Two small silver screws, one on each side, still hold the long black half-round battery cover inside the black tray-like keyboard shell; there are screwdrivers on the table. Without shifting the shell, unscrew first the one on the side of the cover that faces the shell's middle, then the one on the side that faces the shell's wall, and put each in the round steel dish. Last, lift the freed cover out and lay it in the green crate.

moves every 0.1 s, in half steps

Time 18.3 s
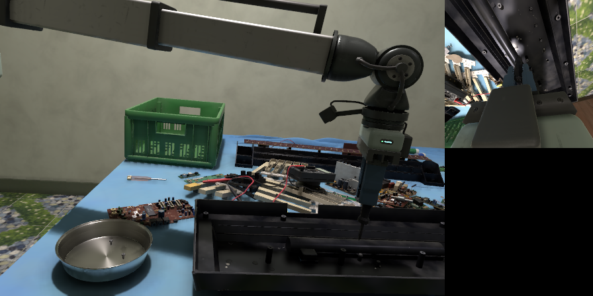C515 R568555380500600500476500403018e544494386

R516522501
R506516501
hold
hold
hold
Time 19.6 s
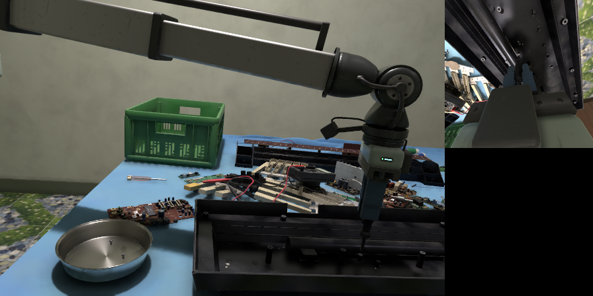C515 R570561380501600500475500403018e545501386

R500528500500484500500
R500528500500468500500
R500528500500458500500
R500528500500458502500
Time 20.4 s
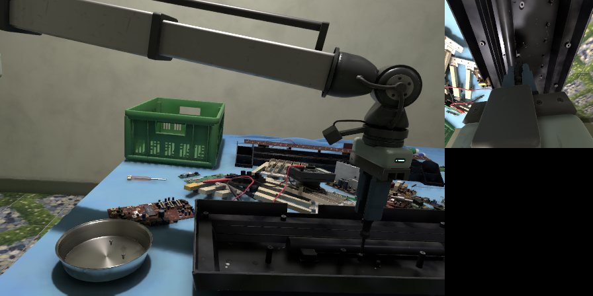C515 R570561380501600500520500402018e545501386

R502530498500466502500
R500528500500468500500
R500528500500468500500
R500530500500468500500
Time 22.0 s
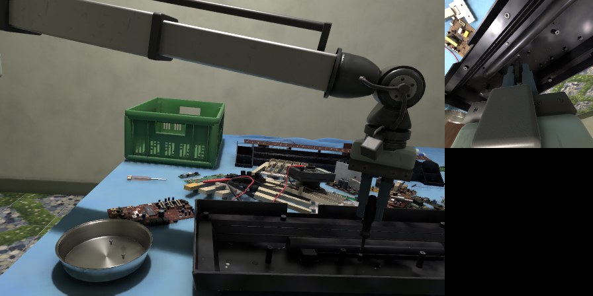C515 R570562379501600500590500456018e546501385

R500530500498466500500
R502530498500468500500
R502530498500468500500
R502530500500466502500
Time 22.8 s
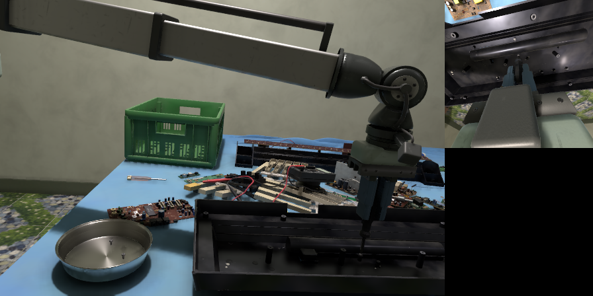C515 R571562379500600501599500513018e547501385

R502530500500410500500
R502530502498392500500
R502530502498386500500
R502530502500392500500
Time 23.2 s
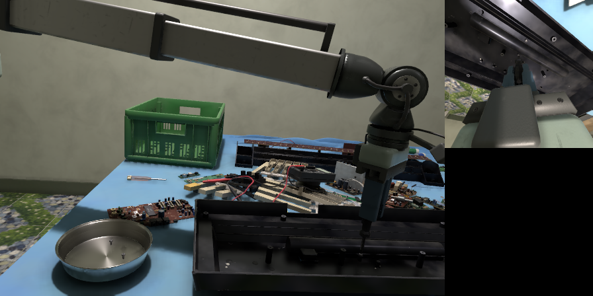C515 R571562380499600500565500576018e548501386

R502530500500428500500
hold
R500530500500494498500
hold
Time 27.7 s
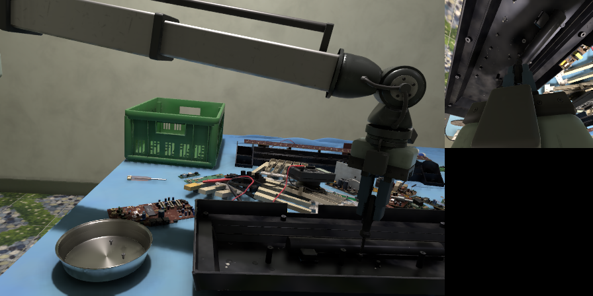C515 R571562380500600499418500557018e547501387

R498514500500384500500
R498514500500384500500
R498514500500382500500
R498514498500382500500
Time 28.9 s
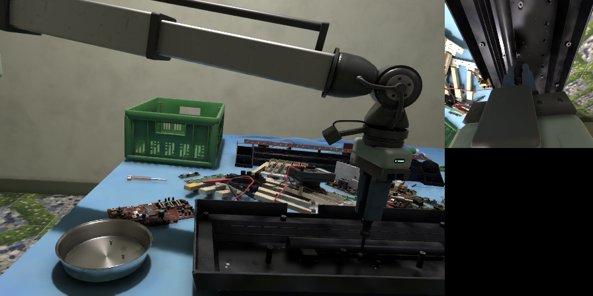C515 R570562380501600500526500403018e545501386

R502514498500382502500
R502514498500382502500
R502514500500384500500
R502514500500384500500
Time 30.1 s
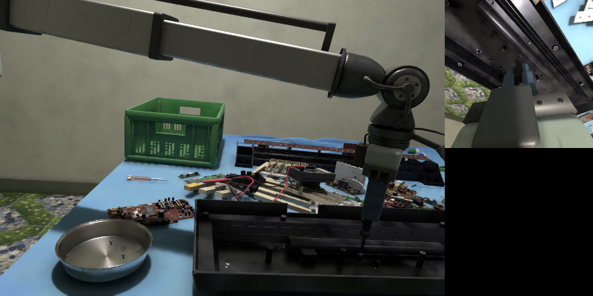C515 R571561379499600500550500587018e548501385

hold
hold
R500502500
R500494500500506500500
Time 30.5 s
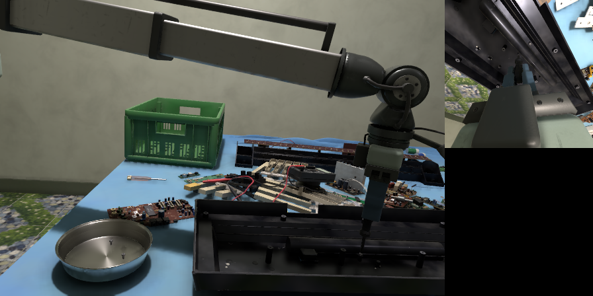C515 R571561380499600500547500588018e548501386

R498492498500544500500
R498494498500586500500
R498496498500608500500
R498498498500614500500
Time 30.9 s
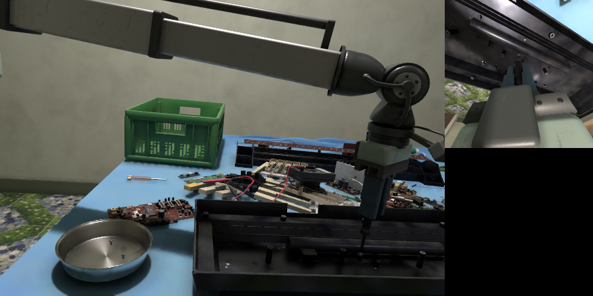C515 R571560379500600501584500555018e547500385

R498498498500614500500
R498500500500616500500
R498500500500614500500
R498500500500612500500
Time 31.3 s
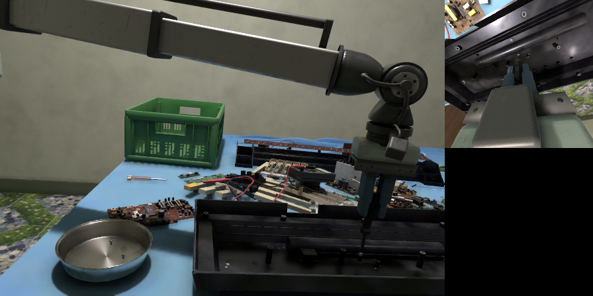C515 R570560379500600501597500477018e546500385

R496500501500614500500
R496500503500612500500
R498500502500612500500
R500500502500616500500
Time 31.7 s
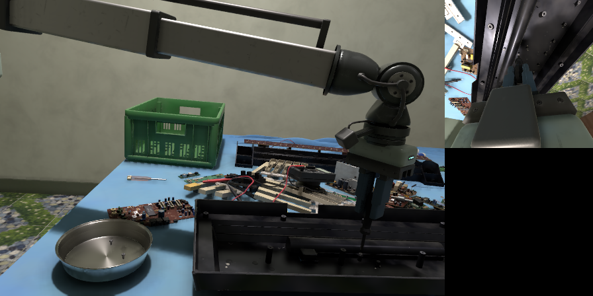C515 R570560379501600500550500414018e545500386

R501500504500614500500
R501498504500614500500
R501498504500616500500
R500500502502614500500
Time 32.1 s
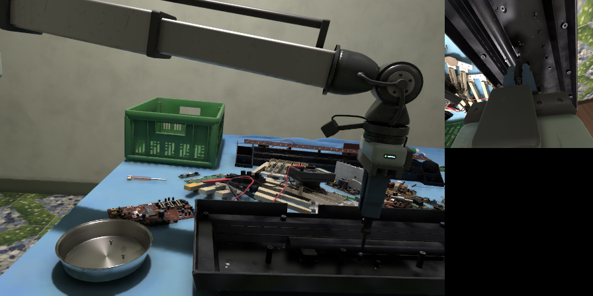C515 R570560380501600499472500404018e545500387

R500500502502614500500
R502500502500614500500
R502500502500614500500
R502500502500614500500
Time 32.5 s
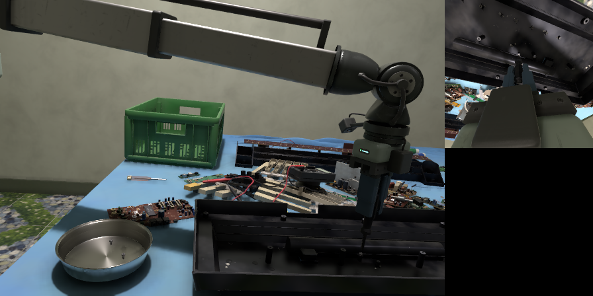C515 R570560381500600499411500455018e546500387

R502498500500614500500
R504498501500614500500
R504500499500614500500
R502500500500612500500
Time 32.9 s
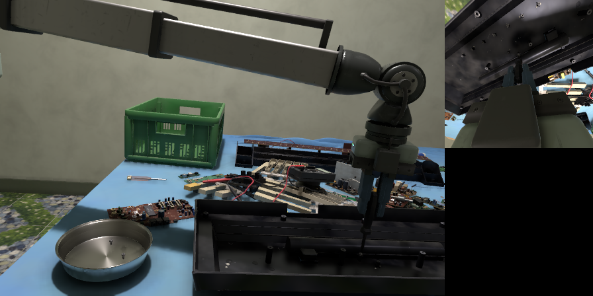C515 R571560381500600499406500534018e547500387

R502500498500614500500
R502500498500614500500
R502500498500612500500
R500502498500614500500
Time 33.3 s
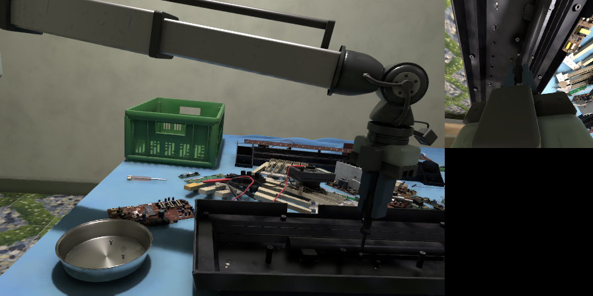C515 R571560380499600500460500592018e547500386

R500506498500594500500
R500512498500550500500
R500514500500496500500
R500510502500438500500
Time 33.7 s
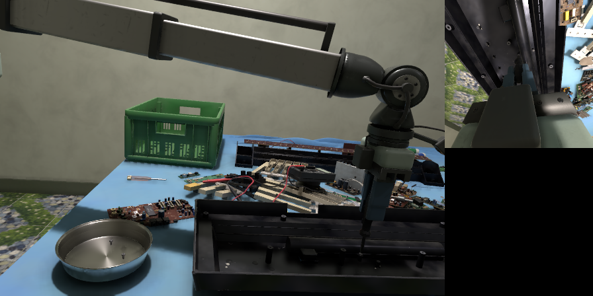C515 R571561380499600500498500600018e547501386

R500510502500402500500
R498510502500386500500
R498510502500384500500
R498510502500384500500
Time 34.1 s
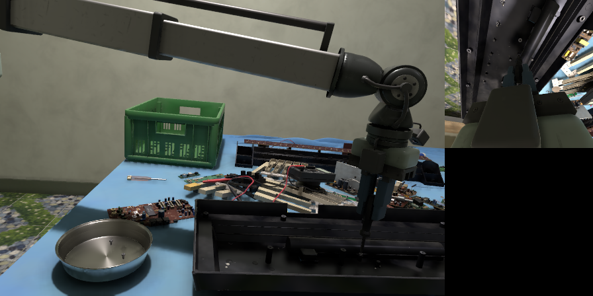C515 R571561380500600500431500573018e547501387

R498510502500382500500
R496510503500382500500
R496510501500384500500
R498510500500382500500
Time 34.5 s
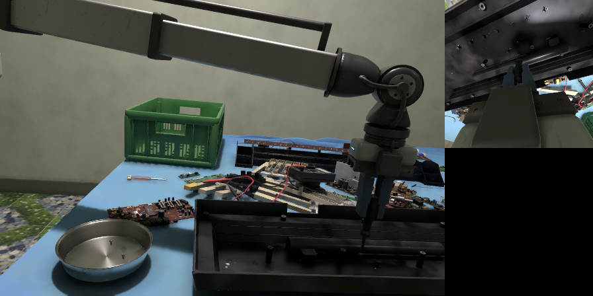C515 R570561381500600499400500500018e546501387

R498510498500384500500
R498510498500384500500
R498510498500384500500
R498510498500384500500
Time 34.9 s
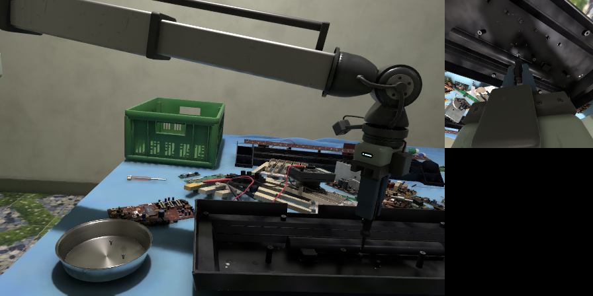C515 R570561380501600500431500427018e545501387

R500510498500382500500
R500510498500384500500
R500510498500384500500
R500510498500382500500
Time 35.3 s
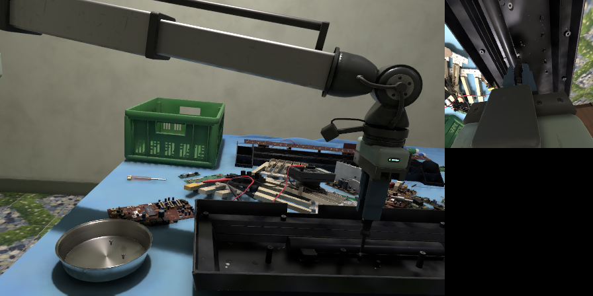C515 R570561380501600500507500400018e545501386

R502510498500384500500
R502510498498382500500
R502510498500382500500
R502510500500384500500
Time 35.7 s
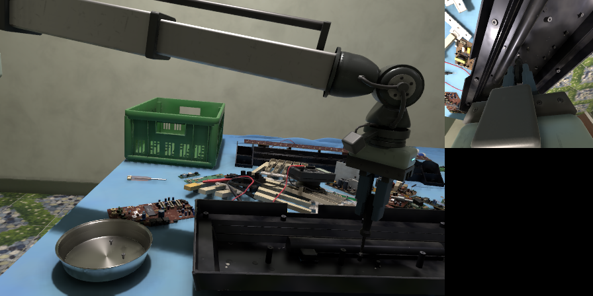C515 R570561379501600501577500436018e546501385

R502510500500384500500
R502510500498384500500
R502510500500382500500
R502510502500380500500
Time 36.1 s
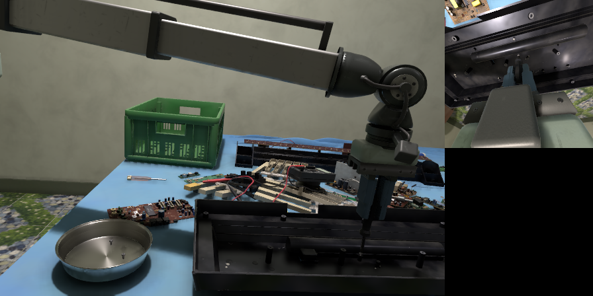C515 R571561379500600501599500513018e546501385

R502510502500384500500
R502510502498382500500
R502510502500386500500
R502510502500418500500
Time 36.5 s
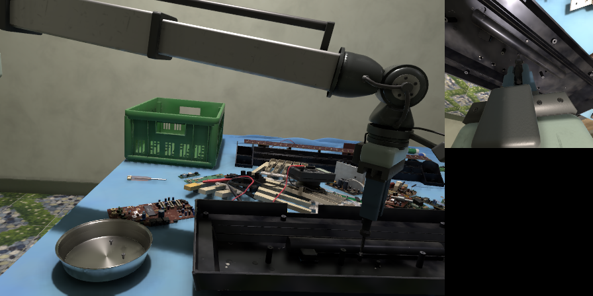C515 R571561379500600500560500580018e547501386

R500510500500464500500
R500510500500490500500
hold
hold
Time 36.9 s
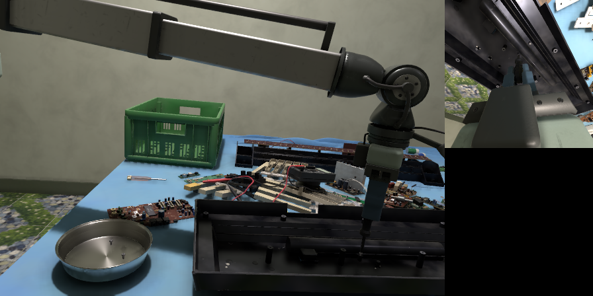C515 R571561379500600501546500589018e547501385

R500500500
R500492500500506500500
R500490500500544500500
R498494498500586500500
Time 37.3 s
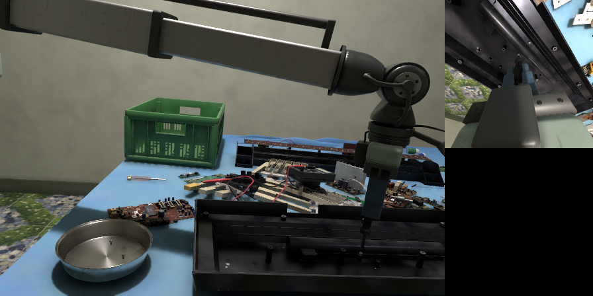C515 R571560379500600501550500586018e547500385

R498498498500610500500
R498500498500612500500
R498500498500612500500
R498500498500614500500
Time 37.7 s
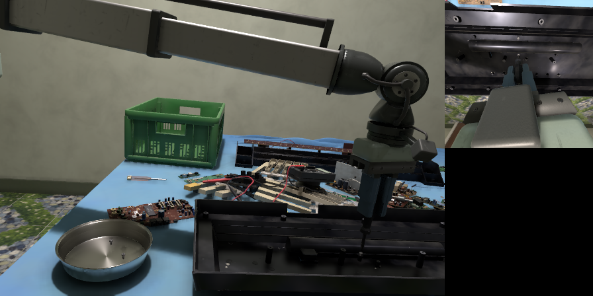C515 R571560379500600501598500518018e546500385

R498498500500614500500
R496500501500614502500
R496500503500614502500
R498500502500612500500
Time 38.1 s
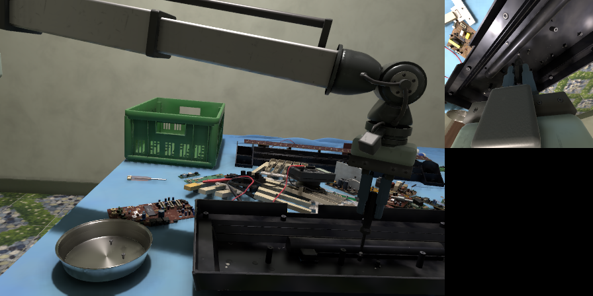C515 R570560379500600501581500441018e546500385

R498498502500616500500
R498500502500616500500
R500500502500614500500
R501500504500614500500
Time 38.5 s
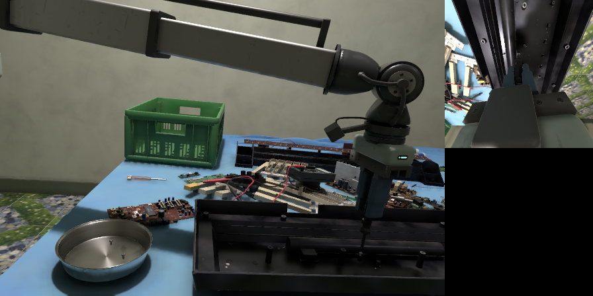C515 R570560380500600500513500401018e545500386

R501498504500616500500
R501500504500616500500
R502500502500614500500
R502500502500614500500
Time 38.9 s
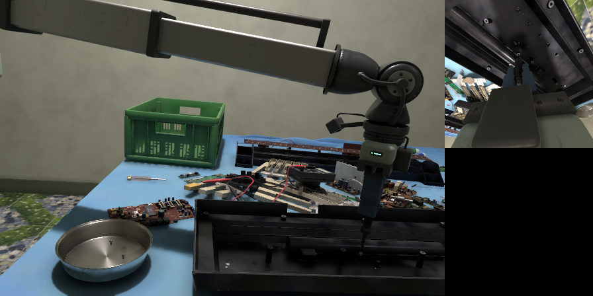C515 R570560380500600500436500423018e546500387

R502498502500614500500
R502500502500612500500
R502500502500616500500
R502500500500616500500
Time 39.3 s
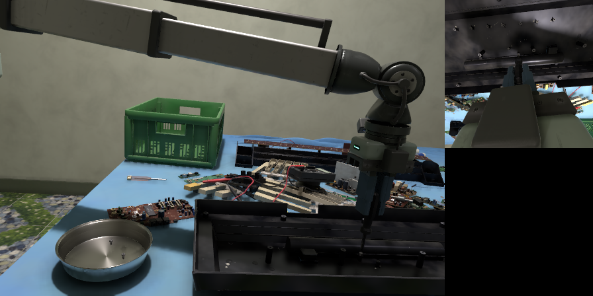C515 R570560381500600499400500494018e546500387

R502498500500614500500
R504500497500614500500
R504500497500616500500
R502500498500614500500
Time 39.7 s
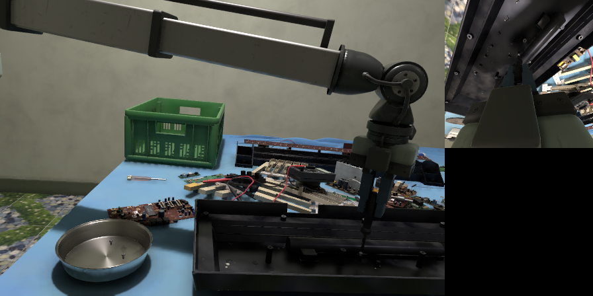C515 R571560380499600500427500569018e547500387

R500500498500614500500
R500502498498612500500
R502506498498594500500
R502512500500550500500
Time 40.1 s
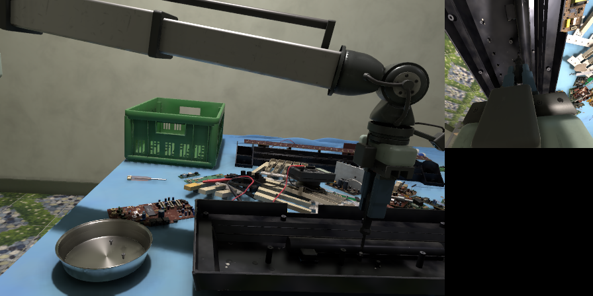C515 R571561380499600500495500600018e548500386

R500514500500496500500
R500510502500438500500
R498510502500400500500
R498510502500384500500
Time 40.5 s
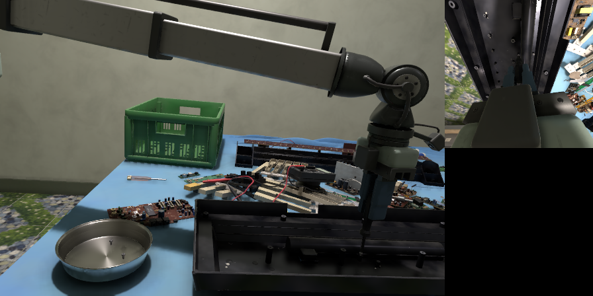C515 R571561380499600500465500594018e548501386

R498510502500384500500
R498510502500382500500
R498508500500382500500
R496508501500382500500
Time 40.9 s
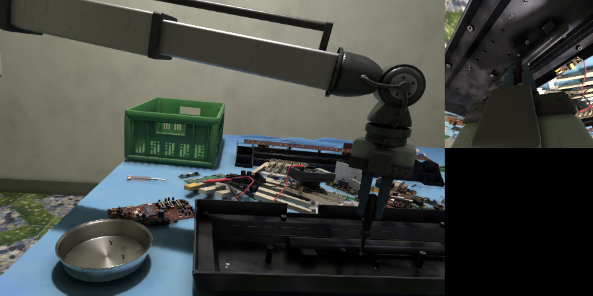C515 R571561381500600499408500539018e547501387

R496508501500384500500
R498508500500382500500
R498508498500384502500
R498508498500382502500
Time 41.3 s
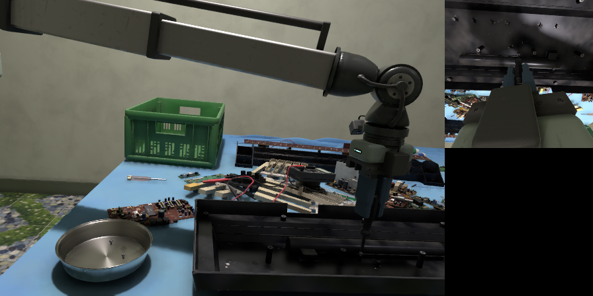C515 R570561381500600499408500460018e546501387

R498508498500382500500
R498508498500382500500
R498508498500384500500
R500508498500382500500
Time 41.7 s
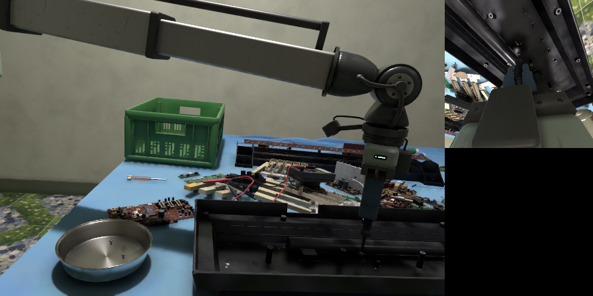C515 R570561380501600500467500406018e545501387

R500508498500384500500
R502508498500384502500
R502508498500382500500
R502508498500384500500
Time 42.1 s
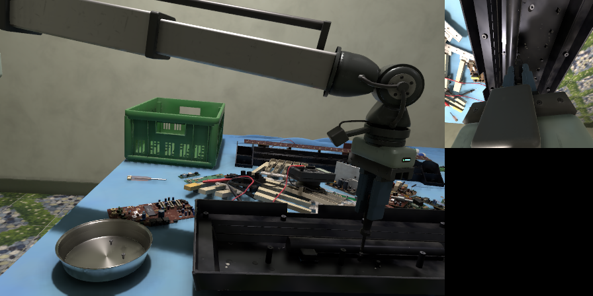C515 R570561380501600500545500411018e546501386

R502508498500382500500
R502508498500382500500
R502508500500382500500
R502508500500384500500
